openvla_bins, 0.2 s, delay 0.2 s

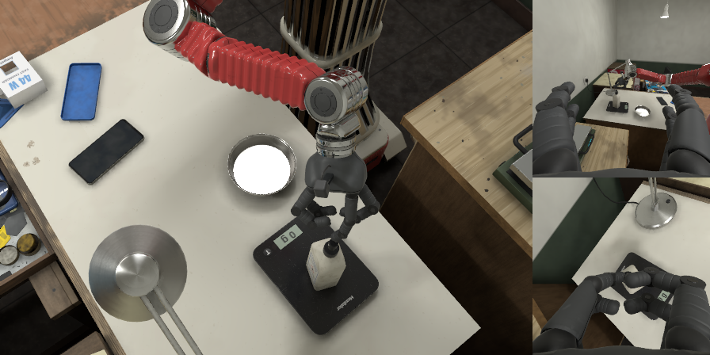R 114 92 870, 5 90 44, -94 -11 33, 0, tips 0 0 147, 18 12 108, -18 11 109, -18 -11 108. L 541 -452 805, -71 66 -25, -70 -65 30, 126, tips 18 74 147, 18 -74 147, -18 -74 147, -18 74 147. Camera 1063, 1 -43 -90

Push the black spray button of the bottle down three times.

128 132 136 128 128 128 0 128 128 128 128 128 128 128 128 128 128 128 128 128 128 128 128 128 128 255 128 128 128 128 128 128 128 128 128 128 128 128
